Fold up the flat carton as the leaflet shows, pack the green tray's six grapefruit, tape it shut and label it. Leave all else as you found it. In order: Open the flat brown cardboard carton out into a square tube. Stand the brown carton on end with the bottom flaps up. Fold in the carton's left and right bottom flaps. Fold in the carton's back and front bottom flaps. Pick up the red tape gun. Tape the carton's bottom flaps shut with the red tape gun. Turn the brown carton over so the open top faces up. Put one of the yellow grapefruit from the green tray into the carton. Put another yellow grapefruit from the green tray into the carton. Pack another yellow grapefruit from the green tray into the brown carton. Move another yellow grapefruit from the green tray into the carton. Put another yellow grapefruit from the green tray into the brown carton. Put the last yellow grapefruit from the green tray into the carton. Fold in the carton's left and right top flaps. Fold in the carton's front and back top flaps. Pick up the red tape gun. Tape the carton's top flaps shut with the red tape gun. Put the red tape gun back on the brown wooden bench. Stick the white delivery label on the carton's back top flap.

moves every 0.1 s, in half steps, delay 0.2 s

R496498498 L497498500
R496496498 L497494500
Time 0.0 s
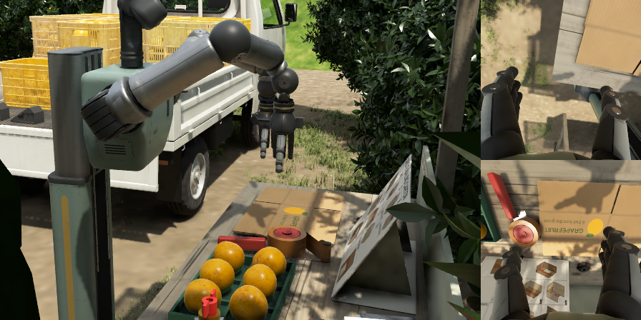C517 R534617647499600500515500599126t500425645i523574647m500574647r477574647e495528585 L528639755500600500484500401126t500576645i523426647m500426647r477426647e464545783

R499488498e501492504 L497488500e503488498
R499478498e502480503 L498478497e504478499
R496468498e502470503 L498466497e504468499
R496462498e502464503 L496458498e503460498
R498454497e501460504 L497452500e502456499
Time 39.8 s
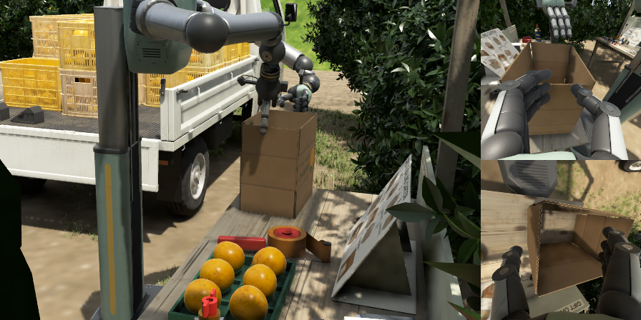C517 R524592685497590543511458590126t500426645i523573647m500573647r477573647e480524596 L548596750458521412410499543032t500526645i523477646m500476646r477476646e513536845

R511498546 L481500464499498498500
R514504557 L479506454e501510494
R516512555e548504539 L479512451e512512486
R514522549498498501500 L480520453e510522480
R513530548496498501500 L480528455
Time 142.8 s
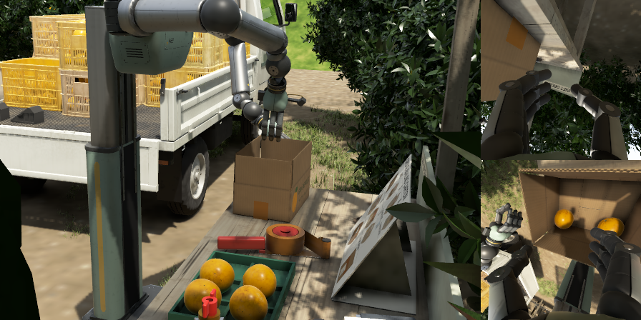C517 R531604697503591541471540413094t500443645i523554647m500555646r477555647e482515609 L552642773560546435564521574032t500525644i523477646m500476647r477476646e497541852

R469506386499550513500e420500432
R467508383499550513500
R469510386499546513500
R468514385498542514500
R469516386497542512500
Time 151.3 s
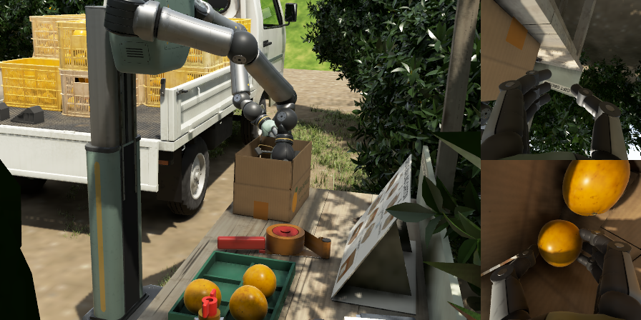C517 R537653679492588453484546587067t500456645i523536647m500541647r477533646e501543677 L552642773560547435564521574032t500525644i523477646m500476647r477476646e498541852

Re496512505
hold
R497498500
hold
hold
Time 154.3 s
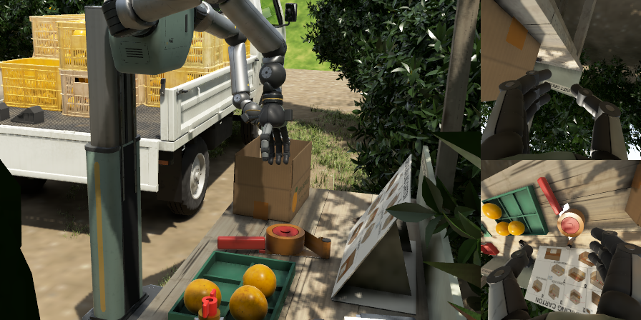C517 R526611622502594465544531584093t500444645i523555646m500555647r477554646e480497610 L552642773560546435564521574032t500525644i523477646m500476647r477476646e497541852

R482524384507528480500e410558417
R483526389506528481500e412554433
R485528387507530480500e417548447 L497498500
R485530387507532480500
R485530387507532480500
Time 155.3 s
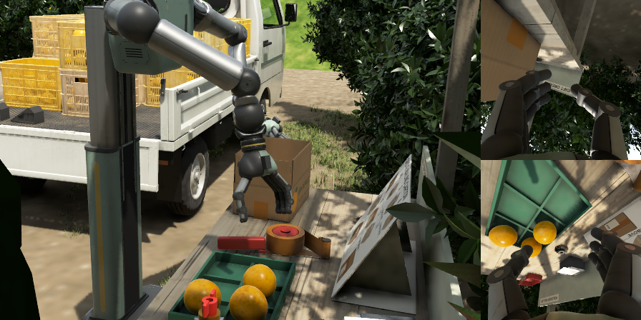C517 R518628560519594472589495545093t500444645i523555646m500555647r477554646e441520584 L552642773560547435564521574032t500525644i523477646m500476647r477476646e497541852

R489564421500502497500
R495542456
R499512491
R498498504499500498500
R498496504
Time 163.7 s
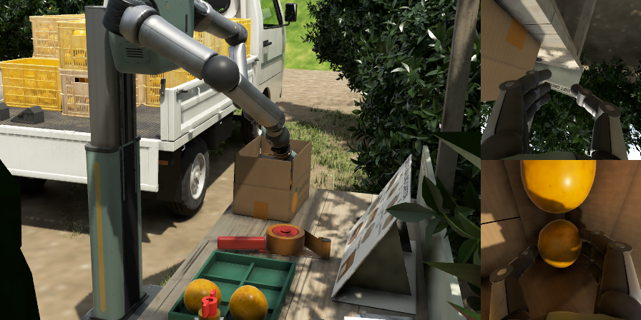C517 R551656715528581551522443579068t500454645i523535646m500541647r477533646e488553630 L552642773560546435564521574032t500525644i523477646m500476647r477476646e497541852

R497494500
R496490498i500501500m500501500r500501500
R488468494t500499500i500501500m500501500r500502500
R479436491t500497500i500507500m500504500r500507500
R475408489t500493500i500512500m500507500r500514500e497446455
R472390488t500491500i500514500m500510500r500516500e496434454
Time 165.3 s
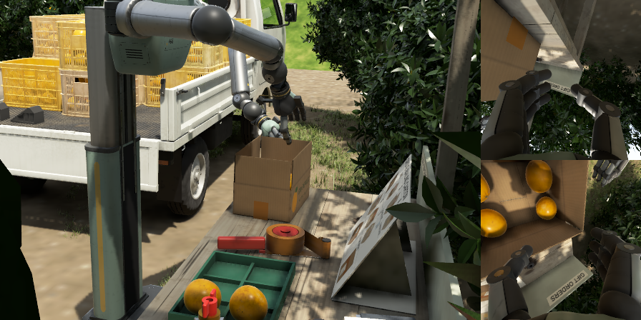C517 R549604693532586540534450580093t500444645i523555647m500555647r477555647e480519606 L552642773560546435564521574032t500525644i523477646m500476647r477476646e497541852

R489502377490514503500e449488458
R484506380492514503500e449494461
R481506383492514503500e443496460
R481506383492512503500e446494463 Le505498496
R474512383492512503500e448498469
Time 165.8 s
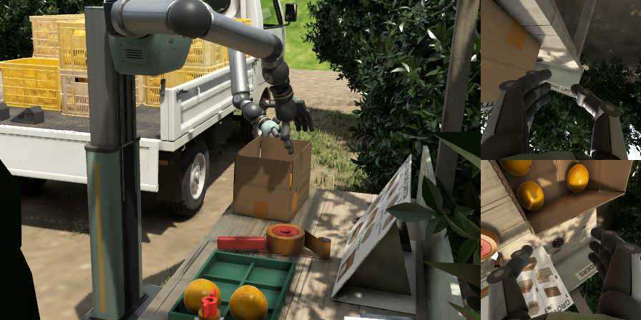C517 R547605660535590528547458577093t500444645i523555647m500555647r477555647e465515594 L552642773560546435564521574032t500525644i523477646m500476647r477476646e497541852

R474510380493512500500
R470516381492512503500
R469514386492512503500
R469514384494512502500
R466516386494510502500e455500486
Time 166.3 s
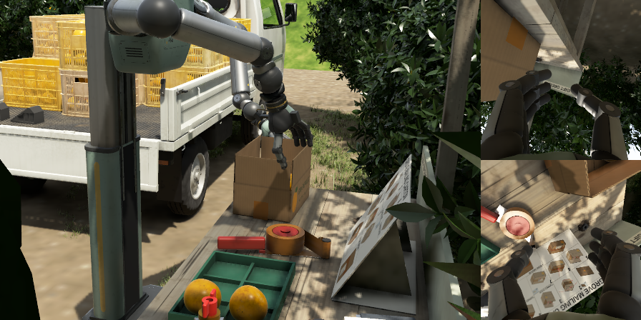C517 R540608627535592518557464574093t500444645i523555647m500555647r477555647e448516586 L552642773560546435564521574032t500525644i523477646m500476647r477476646e498541851

R465516384491510501500
R463516386491512501500
R461518390494512502500
R459522386492512503500
R460522391492512503500e478500494
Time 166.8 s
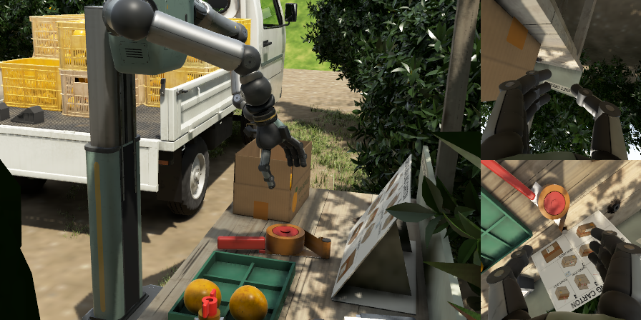C517 R530613595534593509565470570093t500444645i523555647m500555647r477555647e435517582 L552642773560546435564521574032t500525644i523477646m500476647r477476646e498541852

R457522390492512503500
R457522393493512500500
R451526392491512501500
R448526392491514501500
R447526397492514503500
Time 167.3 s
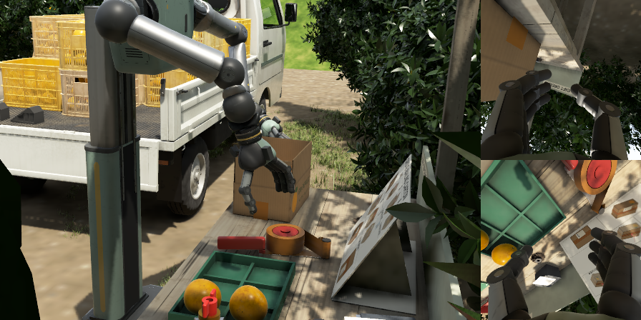C517 R519620565533595499573475564093t500444645i523555647m500555647r477555647e428519581 L552642773560547435564521574032t500525644i523477646m500476647r477476646e498541851

R444530403491514504500
R441532402490516503500e500512500
R433536408490518503500e498510501
R426540415488518504500
R415546441485522503500
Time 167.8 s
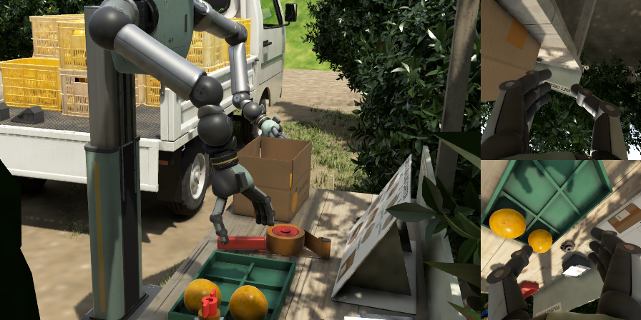C517 R503629536529595487582482554093t500444645i523555647m500555647r477555647e426523581 L552642773560547435564521574032t500525644i523477646m500476647r477476646e498541851

R406552467484526505500
R435534488488518504500
R474510499
hold
hold
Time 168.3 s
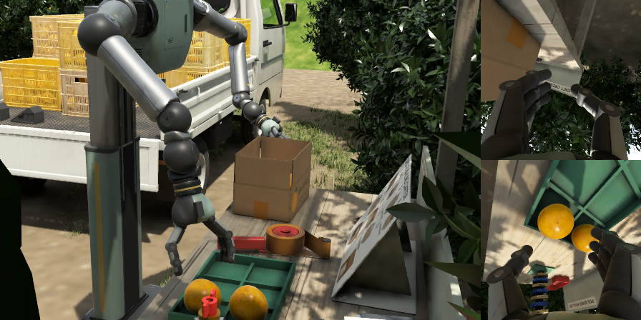C517 R483640524522594472591491541093t500444645i523555647m500555647r477555647e420526581 L552642773560546435564521574032t500525644i523477646m500476647r477476646e498541851

hold
hold
R497498502
R498498504
hold
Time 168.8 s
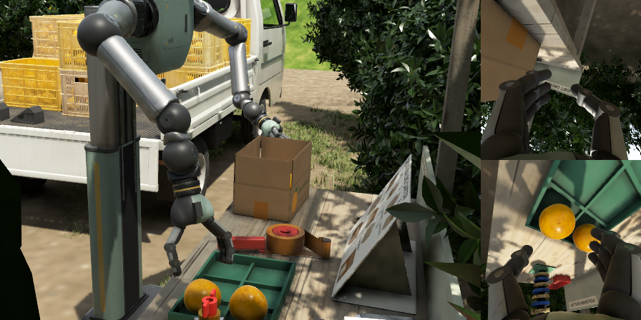C517 R484640525521594472591491541093t500444645i523555647m500555647r477555647e420526581 L552642773560547435564521574032t500525644i523477646m500476647r477476646e498541851

hold
R501544504500502500500t500502500i500499500r500499500
R501586504t500505500i500496500m500497500r500495500
R501578504t500508500i500492500m500493500r500492500
R500542503t500511500i500490500m500490500r500490500
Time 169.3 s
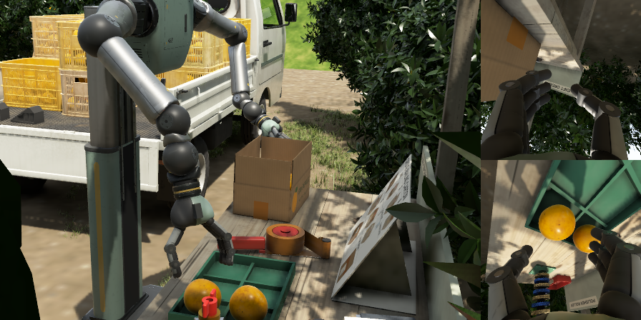C517 R484647525521594472591491540092t500444645i523554647m500555647r477554647e425531582 L552642773560546435564521574032t500525644i523477646m500476647r477476646e498541851

R497516502i500489500m500489500r500489500
R497502502t500497500i500489500m500489500r500489500
Rt500493500i500488500m500501500r500489500
Rt500504500i500499500m500498500r500499500
Rt500515499i500498499m500494499r500497499
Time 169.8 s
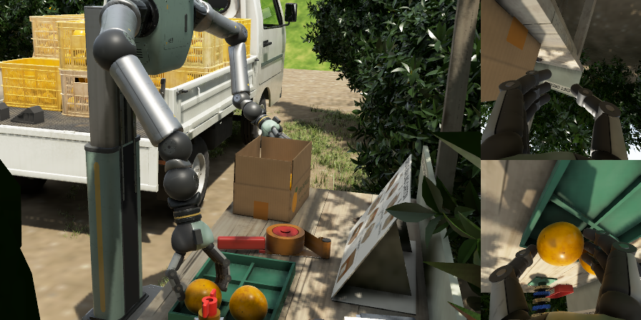C517 R484656526521594472591491540075t500450645i523540647m500543647r477539647e428535583 L552642773560546435564521574032t500525644i523477646m500476647r477476646e498541851

Rt500524498i500495499m500489499r500494499
Rt500520498r500491499
Rt500523497i500487498m500483498r500485498
Rm500482498r500485498
R498494501t500522497i500487498m500482498r500485498
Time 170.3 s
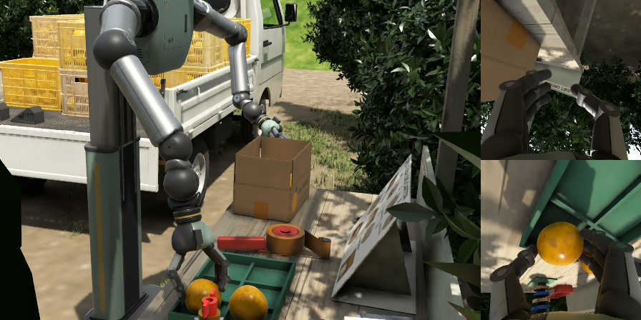C517 R484656525521594472591491540071t500455645i523537646m500543647r477537646e428535583 L552642773560547435564521574032t500525644i523477646m500476647r477476646e498541851

R498480501i500489499r500487498
R498464501
R498442501
R505426504499496498500
R539420509497478500500
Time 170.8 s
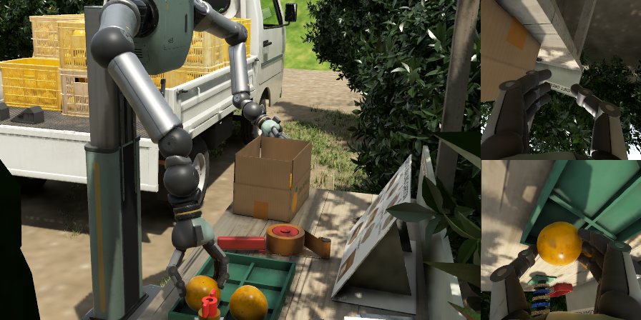C517 R484651525521594472591491540068t500455645i523534646m500541647r477534646e424531582 L552642773560547435564521574032t500525644i523477646m500476647r477476646e498541851

R573426518494460499500
R586434543493456500500
R581438570493460500500
R568444589494464499500
R559448598494468499500
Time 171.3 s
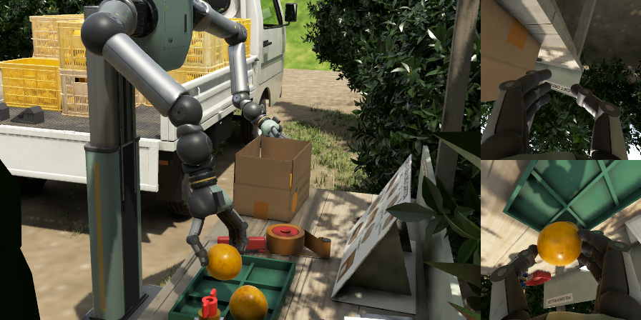C517 R499632532529592475577493564068t500455645i523534646m500541647r477534646e422524581 L552642773560547435564521574032t500525644i523477646m500476647r477476646e498541851

R554452601497472500500
R552456605497474500500e517482500
R548462606497476500500e523482501
R546462610497476500500e526486501
R540464612497478500500e530488503
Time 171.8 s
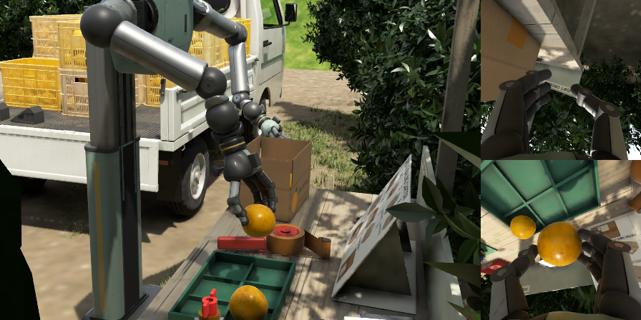C517 R516619559536591480556496583068t500455645i523534646m500541647r477534646e424519581 L552642773560546435564521574032t500525644i523477646m500476647r477476646e498541851

R540462612497478500500
R536466610497478500500
R535468613497478500500
R535468616497478500500e561484512
R531470614496478501500e565480517
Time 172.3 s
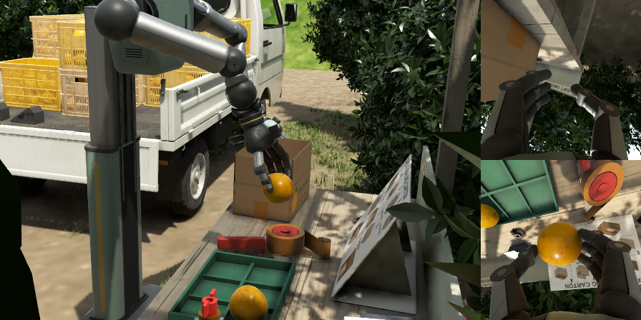C517 R528610589539591485536499593068t500455645i523534646m500541647r477534646e434516582 L552642773560546435564521574032t500525644i523477646m500476647r477476646e498541852

R528472616497478500500e570482521
R526474617498478501500e570486525
R525474616498478501500e575484532
R523476617497478500500e577482538
R521476616497478500500e579486544
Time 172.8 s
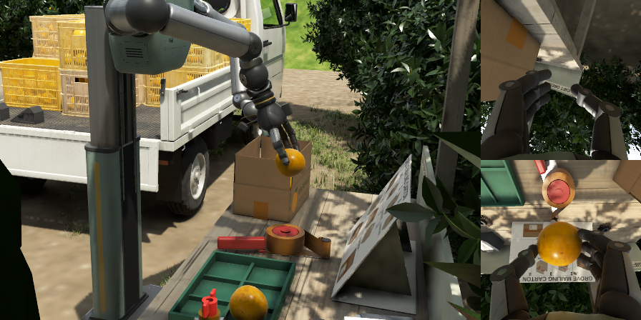C517 R537603621541591491516503599068t500455645i523534646m500541647r477534646e453511588 L552642773560546435564521574032t500525644i523477646m500476647r477476646e498541852

R517478619497476500500e578486549
R513482619497476500500e579488557
R512482618497474500500e574486560
R507484621497472500500e569486564
R501490620496472498500e568494569
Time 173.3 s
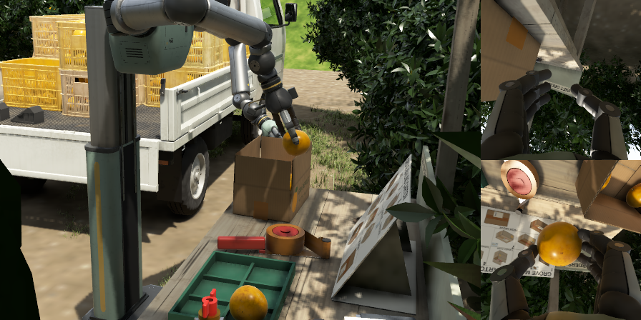C517 R543598655542591497494506600068t500455645i523534646m500541647r477534646e474507602 L552642773560546435564521574032t500525644i523477646m500476647r477476646e498541852

R493496622494468499500e563496573
R485500618496464501500e555496571
R464514610496458501500
R451530593494458499500
R468566548497472500500
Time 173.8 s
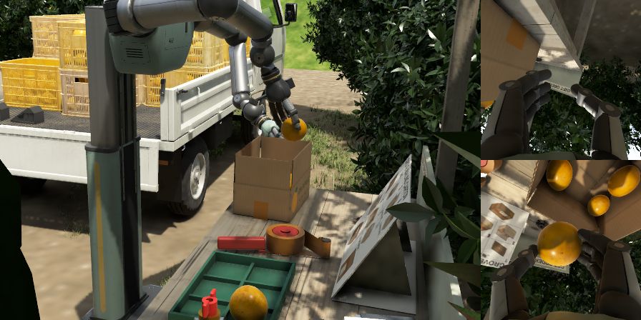C517 R543597688542591506464510593068t500455645i523534646m500541647r477534646e490506620 L552642773560546435564521574032t500525644i523477646m500476647r477476646e498541852

R495598511
R511614492e508574507
R515614489
R511610492
R508602494
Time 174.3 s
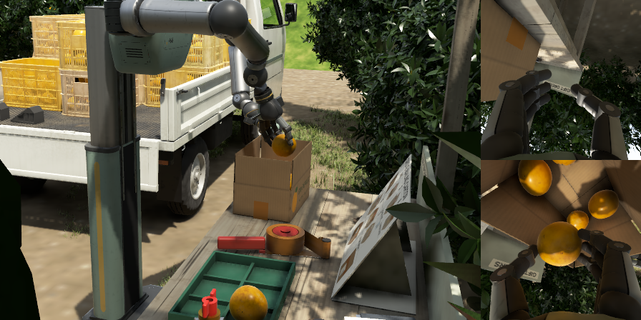C517 R540621698540591511448512585068t500455645i523534646m500541647r477534646e494523625 L552642773560547435564521574032t500525644i523477646m500476647r477476646e498541852

R509592491e498558514
R507586490e499552518
R505572494500500497500e499544518
R504556495
R501538494
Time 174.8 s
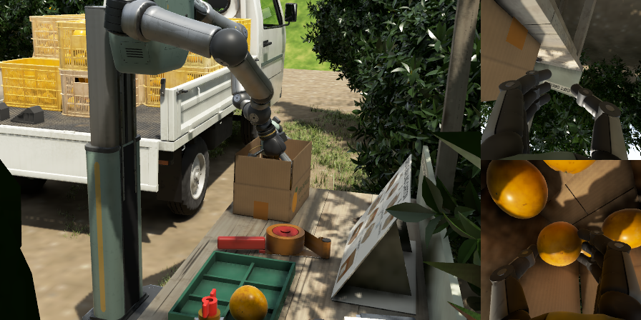C517 R543648697540591511448512585068t500455645i523534646m500541647r477534646e493539630 L552642773560547435564521574032t500525644i523477646m500476647r477476646e498541852

R498522497
R497508500
hold
hold
hold
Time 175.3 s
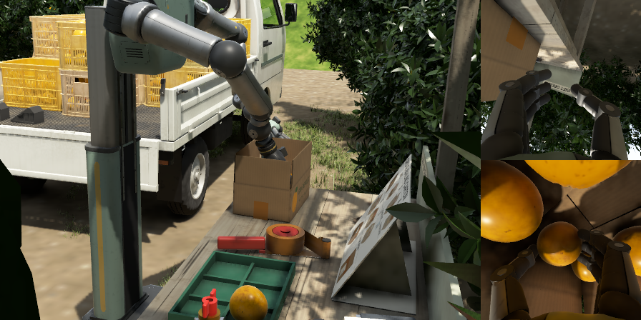C517 R543657696541591512449512585068t500455645i523534646m500541647r477534646e493543631 L552642773560546435564521574032t500525644i523477646m500476647r477476646e498541852

hold
hold
R498498497
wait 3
Rt500512499i500495499m500492499r500494499
R496494498t500501500i500499500m500499500r500499500
Rt500499500i500501500m500501500r500501500
R497488500 L498498497
R491460501t500499500i500501500m500501500r500501500
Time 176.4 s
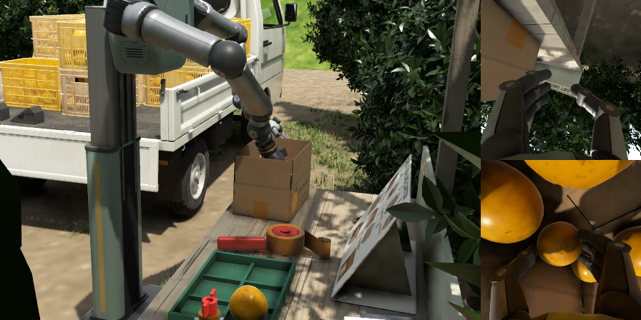C517 R543656696541591512449512585071t500453645i523535647m500542647r477535647e493543630 L552642773560546435564521574032t500525644i523477646m500476647r477476646e498541852

R484428502t500498500i500504500m500503500r500504500
R478402504t500495500i500511500m500506500r500511500e504442482
R478388507t500492500i500514500m500509500r500514500e507428485
R479384505t500490500i500514500m500510500r500515500
R484386505t500492500i500511500m500508500r500511500 L497498500
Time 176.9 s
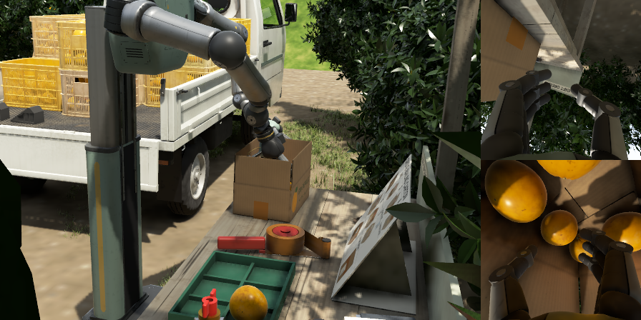C517 R540639697541590512449512585077t500450645i523542647m500546647r477542647e493530626 L552642773560546435564521574032t500525644i523477646m500476647r477476646e498541851

R488388504i500506500
R488392494t500499500e496426491
R485418456t500501500
R483444413498502501500
R481472385502514499500
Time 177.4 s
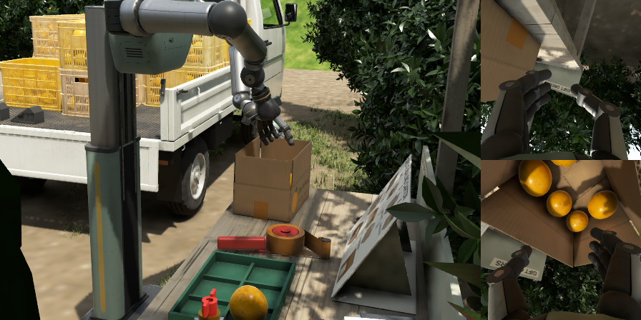C517 R536609697541590512449513585094t500443645i523554647m500555647r477555647e490512619 L552642773560546435564521574032t500525644i523477646m500476647r477476646e498541851

R480490378505526496500e423494415
R479502379505540494500
R481506383505552494500
R480510381505554494500
R480512381504552492500e427514452
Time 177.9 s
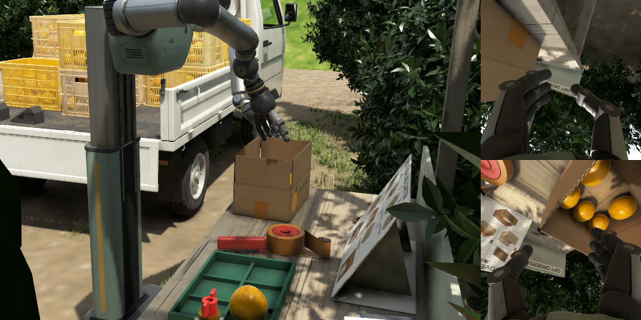C517 R531604665546589504471511595093t500443645i523554647m500555647r477555647e470511598 L552642772560546435564521574032t500525644i523477646m500476647r477476646e498541852

R480512381506548491500e427510454
R481514380507546492500
R480516378505546494500
R481516383505544494500
R482518384504544492500e437512479
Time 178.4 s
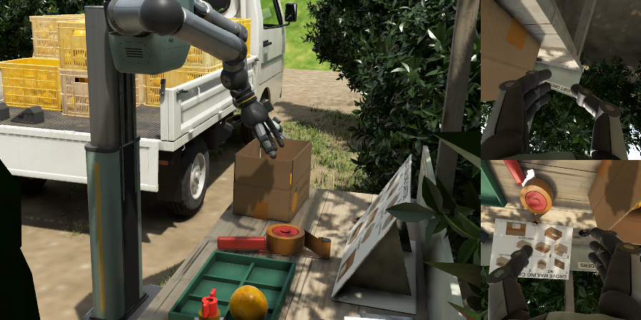C517 R527608632549586486518506598093t500443645i523554647m500555647r477555647e448515586 L552642773560546435564521574032t500525644i523477646m500476647r477476646e498541851

R481518383502544493500e446508487
R481520383505544494500e450508489
R482522384505544494500
R482522384505544494500
R482522384505544494500
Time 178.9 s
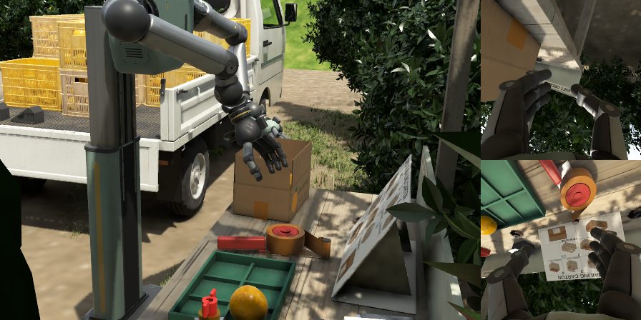C517 R521614599545584470557499582093t500443645i523554647m500555647r477555647e432518582 L552642773560546435564521574032t500525644i523477646m500476647r477476646e498541851

R482524384504544492500
R482526384504544492500
R483526386505546494500e513504501
R485528385505550494500
R486530386506552491500
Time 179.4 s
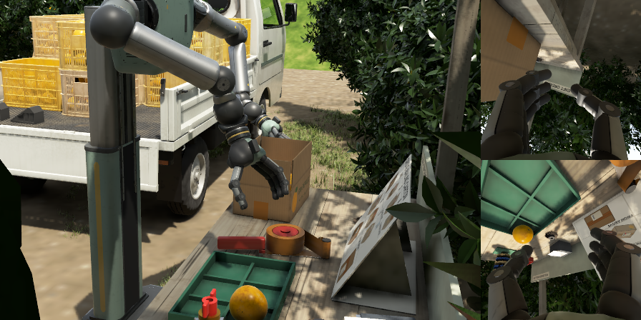C517 R516621566534583457586491551093t500443645i523554647m500555647r477555647e428521581 L552642773560546435564521574032t500525644i523477646m500476647r477476646e498541851

R483534389506550491500
R483536386502540493500
R483540391502524496500e541526512
R482554397502512499500e545532517
R486558413
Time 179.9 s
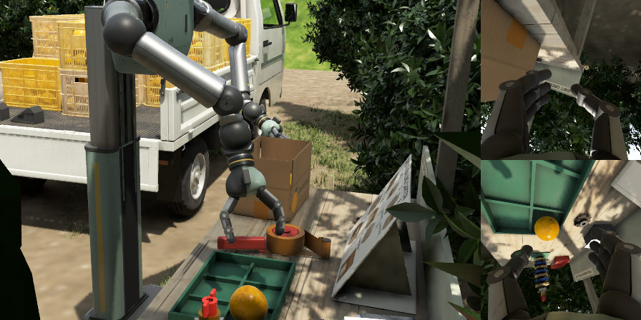C517 R512631534519584449598483509093t500443645i523554647m500555647r477555647e437527583 L552642773560547435564521574032t500525644i523477646m500476647r477476646e498541851

R492538451
R498510487
hold
hold
hold
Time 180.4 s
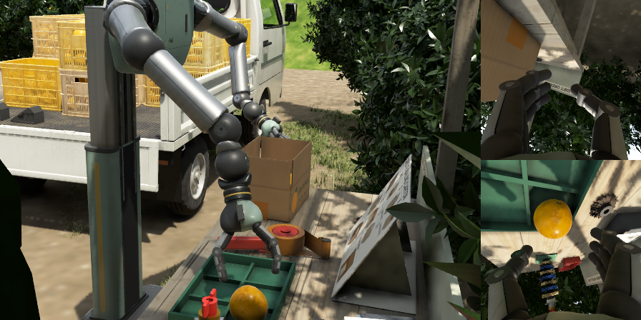C517 R509641519517585450598483506093t500443645i523554647m500555647r477555647e444534586 L552642772560547435564521574032t500525644i523477646m500476647r477476646e498541851

hold
R500500503
R501500504
hold
hold
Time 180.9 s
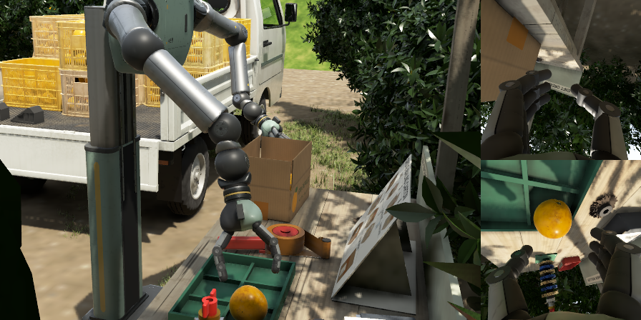C517 R509641519518584449598483506093t500443645i523554647m500555647r477555647e444534586 L552642773560547435564521574032t500525644i523477646m500476647r477476646e498541851

hold
R496544498t500504500i500497500m500498500r500497500
R493584498497498500500t500507500i500494500m500495500r500494500
R494576499t500510500i500491500m500491500r500491500
R497542500t500510500i500489500m500489500r500489500
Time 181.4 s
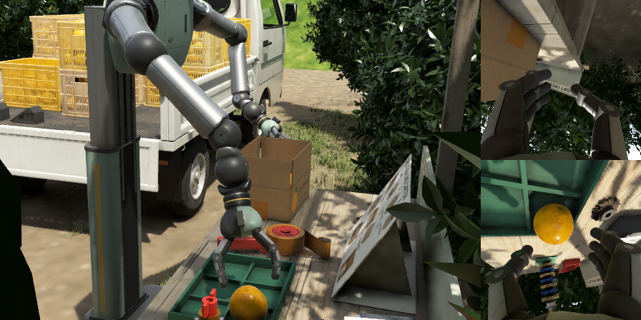C517 R509651519518584449598483506089t500446645i523552647m500553647r477552647e448541589 L552642773560547435564521574032t500525644i523477646m500476647r477476646e498541851

R496516501i500489500m500489500r500488500
R497502502t500494500i500488500m500489500r500488500
Rt500498500i500499500m500499500r500500499
Rt500509500i500499500m500497500r500499500
Rt500520499i500494499m500493499r500496499
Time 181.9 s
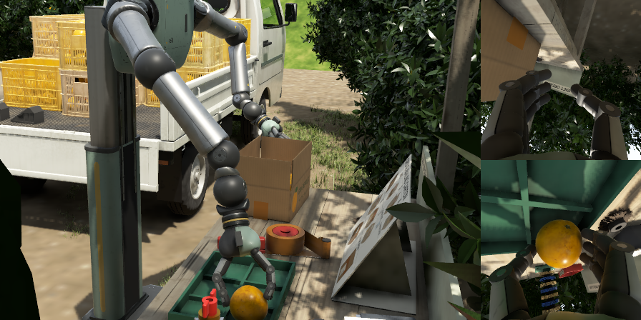C517 R509656519518584449598483507076t500449645i523539647m500543647r477538647e450546592 L552642773560546435564521574032t500525644i523477646m500476647r477476646e498541851

Rt500521498i500491499m500490499r500493499
Rt500522497i500485498m500482498r500488499
R498498501t500522497i500484498m500481498
Ri500484498m500481498r500489499
R498494501
R498482501t500522497r500492499
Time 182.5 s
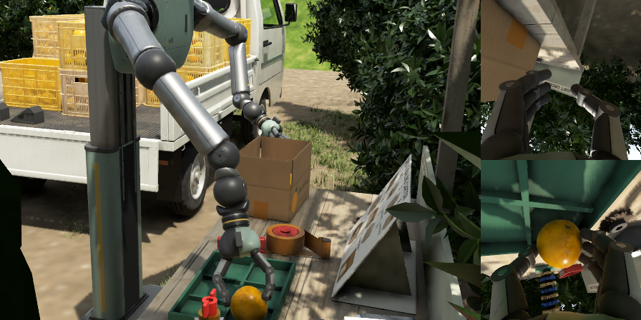C517 R509657519518584449598483507069t500455645i523537647m500542647r477534646e450546592 L552642773560547435564521574032t500525644i523477646m500476647r477476646e498541851

R498464501
R497442502
R496424508e473440473
R501414539
R505414575
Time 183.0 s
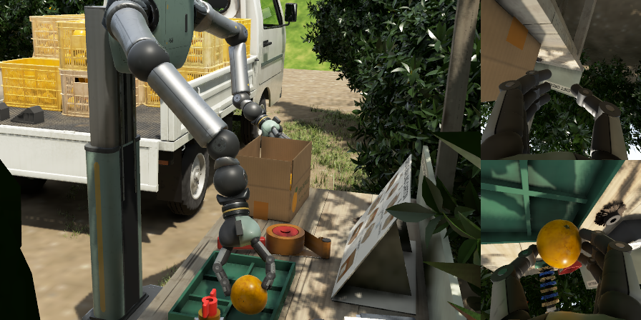C517 R509646519518584448598483507068t500455645i523537647m500541647r477534646e445537587 L552642773560546435564521574032t500525644i523477646m500476647r477476646e498541851

R509426600504494502500
R509440610508486504500
R509448615514470509500e471468491
R511452616519456513500e479468495
R512456618521452515500e488474497
